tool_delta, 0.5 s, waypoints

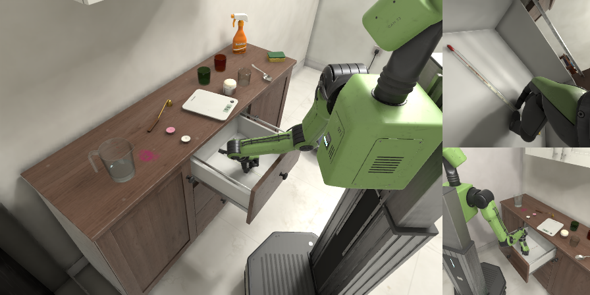R 160 1051 880, 17 96 -20, 61 5 79, 0, tips 18 35 106, 19 56 107, 6 44 65, -10 42 57. Camera 1625, 1 71 70, 100 -2 0

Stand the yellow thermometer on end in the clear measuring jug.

R493499461497494473500t501503499i501496498m500501498r500500500
